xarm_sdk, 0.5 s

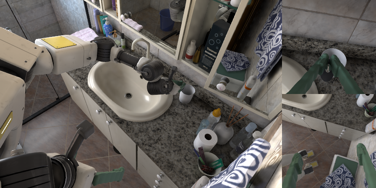R 427 -10 1272, 14 41 -90, 97 -25 4, 124. L 726 566 971, 57 61 -55, 73 -68 1, 3. Camera 553 -154 1770, -5 62 -79, 99 10 2
right.set_servo_cartesian([427.4, -10.1, 1272.1, 177.4, -25.7, 76.7])
right.set_gripper_position(850)
left.set_servo_cartesian([725.5, 565.8, 970.6, 179.3, -56.7, 47.5])
left.set_gripper_position(20)

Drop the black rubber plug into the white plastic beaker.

right.set_servo_cartesian([427.2, -9.8, 1272.1, 177.5, -25.7, 76.7])
left.set_servo_cartesian([739.3, 573.6, 967.6, 179.4, -56.9, 47.4])
left.set_gripper_position(3)
